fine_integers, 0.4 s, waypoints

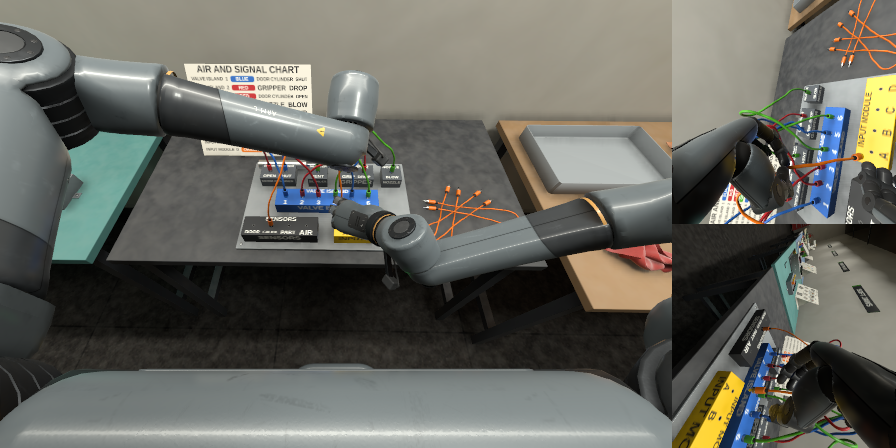R 466 -42 201, 66 -15 -74, 28 96 6, 29, tips 16 24 124, 26 69 125, 6 70 124, -15 70 121. L 576 2 287, 8 46 -88, -86 48 18, 0, tips 18 -38 108, 24 -52 109, 6 -45 63, -14 -43 56. Base. Head 0 57. Camera 120 -1 714, 54 0 -84, 0 -100 0
46578,-4176,20114,3717,23721,-585,2924,1644,2400,12377,2556,6937,12471,560,7010,12427,-1466,7026,12111,57550,154,28726,-13552,24335,5421,0,1765,-3808,10771,2438,-5214,10900,560,-4505,6301,-1354,-4260,5625,0,0,0,-6,9994

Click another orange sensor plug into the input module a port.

46798,-5305,20407,3725,23649,-756,2967,1658,2413,12377,2558,6878,12485,560,7002,12422,-1515,7065,12114,57586,-259,28409,-13214,24477,5358,56,1767,-4431,10496,2355,-4705,10582,560,-4507,6293,-1343,-4264,5618,2,0,-1,-5,9988
